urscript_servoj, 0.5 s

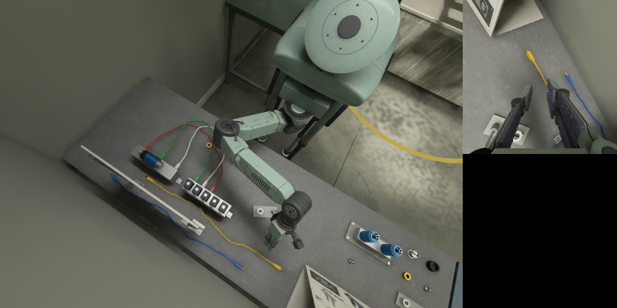R joints 37 107 -71 108 -89 87 13, 739 189 123, 42 16 -89, 81 -52 29, 28. Torso joints 578. Base. Camera 835 -5 968, -34 -15 -93, -54 84 7
servoj([0.6505, 1.8665, -1.2346, 1.8791, -1.5604, 1.5103, 0.2356])
rq_move(197)
set_torso([0.578])
set_base([0.000, 0.000, 0.0000])

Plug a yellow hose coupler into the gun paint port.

servoj([0.4299, 1.8134, -1.3360, 1.5456, -1.4761, 1.5439, -0.2153])
set_base([0.000, 0.000, -0.0001])
